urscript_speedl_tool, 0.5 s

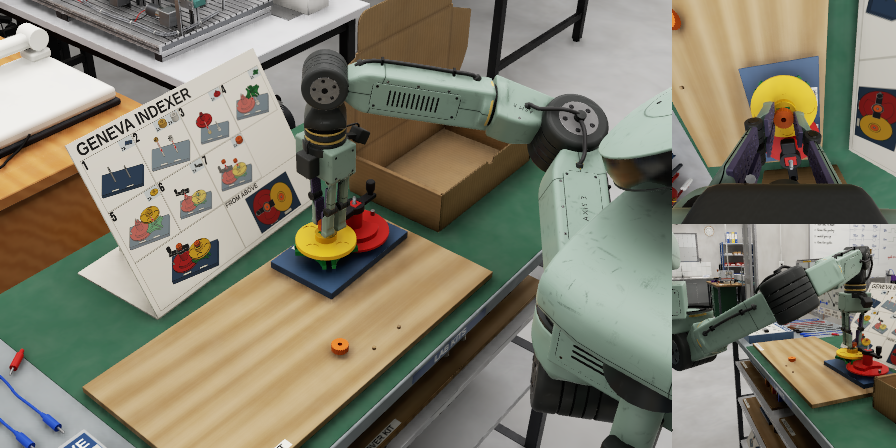R -16 816 1132, 0 100 0, -68 0 74, 24. Base. Camera 926, 0 59 81, 100 0 0

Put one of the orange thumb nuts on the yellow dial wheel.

speedl(in_tool([-0.001, -0.001, 0.000, 0.00, 0.00, 2.02]), a=5)
rq_move(218)
set_base([0.000, 0.000, 0.000])
